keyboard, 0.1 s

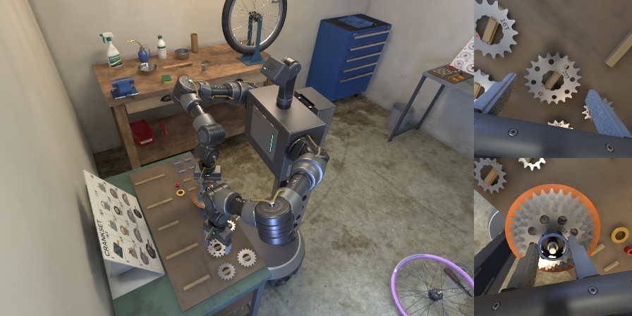R -85 918 794, 0 100 0, -100 0 0, 41. L -34 1000 577, 0 100 1, -76 0 64, 96. Base. Camera 1905, 3 68 73, 100 -4 0

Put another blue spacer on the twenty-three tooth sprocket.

R> x13
